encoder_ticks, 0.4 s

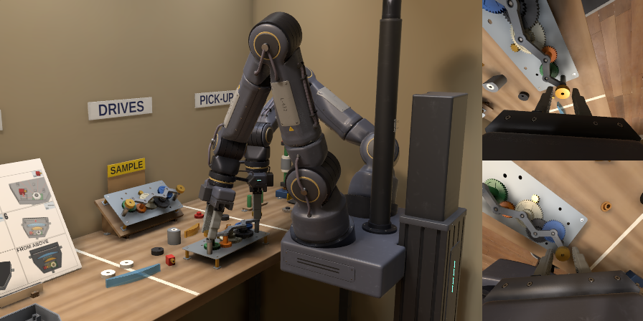R joints -17 58 48 107 -58 66 -121, 294 100 90, 0 0 -100, 63 -77 0, 38. L joints 10 5 1 141 -60 36 100, 294 308 91, 13 21 -97, -86 51 0, 38. Torso joints 515. Camera -516 1254 524, 59 -78 -20, -80 -60 0
1850,2711,2596,3266,1388,2795,671,38,2165,2110,2059,3648,1360,2454,3180,38,515

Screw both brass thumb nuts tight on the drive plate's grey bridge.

1836,2699,2573,3271,1400,2774,783,38,2173,2138,2041,3581,1530,2509,3350,38,515
